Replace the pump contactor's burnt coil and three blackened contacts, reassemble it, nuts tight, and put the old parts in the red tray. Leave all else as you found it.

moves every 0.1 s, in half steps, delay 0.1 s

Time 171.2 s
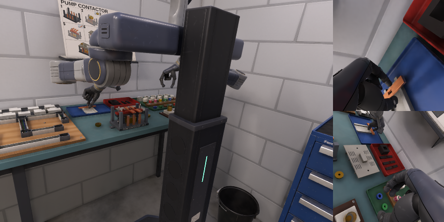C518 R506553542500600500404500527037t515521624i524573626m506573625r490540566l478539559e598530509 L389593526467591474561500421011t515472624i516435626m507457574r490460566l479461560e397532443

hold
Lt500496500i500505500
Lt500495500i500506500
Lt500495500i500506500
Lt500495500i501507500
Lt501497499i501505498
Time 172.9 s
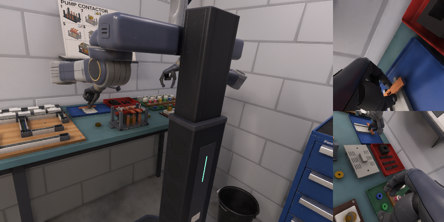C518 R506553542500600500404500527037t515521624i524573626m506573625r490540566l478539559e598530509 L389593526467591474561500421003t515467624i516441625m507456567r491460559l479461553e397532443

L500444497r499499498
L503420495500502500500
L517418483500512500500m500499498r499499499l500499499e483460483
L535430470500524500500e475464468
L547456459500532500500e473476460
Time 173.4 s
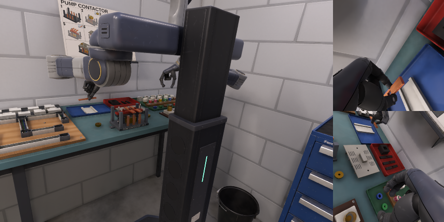C518 R506553542500600500404500527037t515521624i524573626m506573625r490540566l478539559e598530509 L391575524465591477556500417004t515467624i516441625m507456563r490458556l478459551e392524439

L551480455500534500500e473492454
L554492453500536500500e476500454
L554490453500536500500e480494459
L553492454497536500500
L554490456499536498500
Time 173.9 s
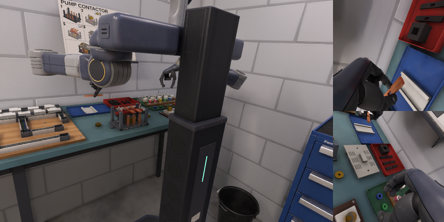C518 R505554542500600500404500527037t515521624i524573626m506573625r490540566l478539559e597531509 L405570512459591490526501403004t515467624i516441625m507455562r490458556l478459551e386522427

L553490454500536500500
L554492453500538500500e486500456
L553492454499538498500e487494458
L553492454499536498500e490492464
L553492454500536500500
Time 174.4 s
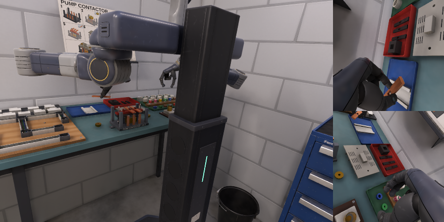C518 R505553542500600500404500527037t515521624i524573626m506573625r490540566l478539559e597529509 L419568502458591503494500400004t515467624i516441625m507455562r490458556l478459551e383521418

L553488454500536500500
L553490454499536498500
L553492454499536498500e495496467
L553492454500536500500e495490470
L553492454500536500500
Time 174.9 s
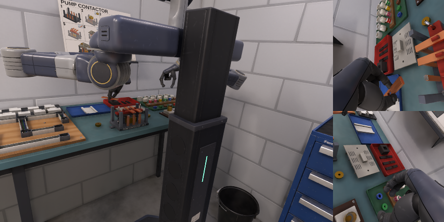C518 R505553542500600500404500527037t515521624i524573626m506573625r490540566l478539559e597530509 L435566489462591518457500410004t515467624i516441625m507455562r490458556l478459551e381520407

L551492455499536498500
L551492455499536498500
L551500455500536500500e500498479
L548510458502534499500
L535530470502524499500
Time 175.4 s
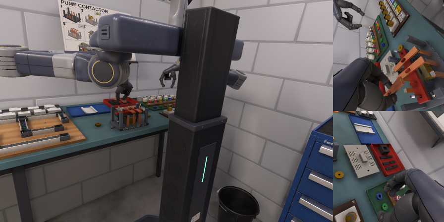C518 R505553542500600500404500527037t515521624i524573626m506573625r490540566l478539559e597530509 L449565477470591530429500430004t515467624i516441625m507455562r490458556l478459551e381520400

L518544484500512500500
L508532493
L502510496499502498500
L500500497
hold
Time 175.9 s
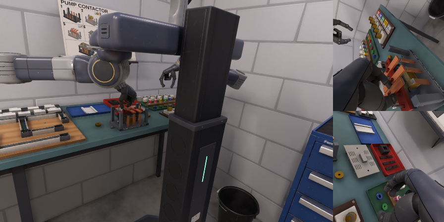C518 R505553542500600500404500527037t515521624i524573626m506573625r490540566l478539559e597530509 L453572475473591533423500436004t515467624i516441625m507455562r490458556l478459551e381525399

hold
L500502497503498503500
L500504497504496505500
L502504499504496505500
L502502499505496506500
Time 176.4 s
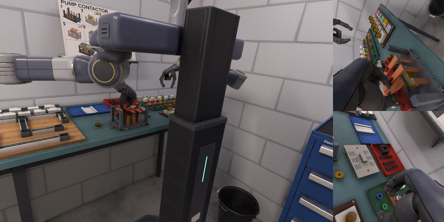C518 R505553542500600500404500527037t515521624i524573626m506573625r490540566l478539559e597530509 L453573475471590534424500435004t515467624i516441625m507455562r490458556l478459551e381527401

L503502497507496505500
L502504496505496503500
L500512497
L500516497
L500510497
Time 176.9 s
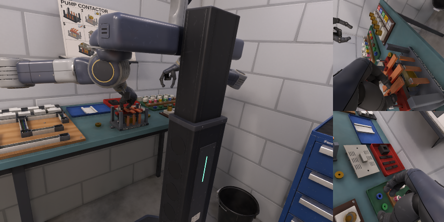C518 R505553542500600500404500527037t515521624i524573626m506573625r490540566l478539559e597530509 L453574475468587536426500433004t515467624i516441625m507455562r490458556l478459551e381530402

L500504497
hold
hold
Lt502488496i502511497r500499500
Lt501496499i501504499
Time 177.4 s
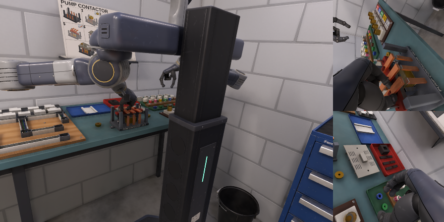C518 R505553542500600500404500527037t515521624i524573626m506573625r490540566l478539559e597530509 L453576475468587536426500433004t515467624i516441625m507455562r490458556l478459551e382532401

Lt500501500i500499500r500501500
Lt500502500i500498500r500501500
Lt499503500i499497500
Lt500503500i500496500
hold
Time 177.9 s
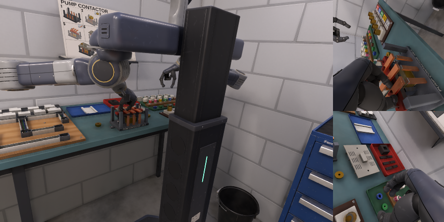C518 R505553542500600500404500527037t515521624i524573626m506573625r490540566l478539559e597530509 L453576475468587536426500433008t515470624i515439625m507455562r490458556l478459551e382531401

Li500498500m500501503r500501502l500501501
R496500495t500501500i500499500 L502498499i499498500
R472510490500508500500 L500488500l500500501
R443520483500520500500 L496474498m500499503r500500502l501501502
R418530476500526500500 L484454490496500498500m499500504l501501505
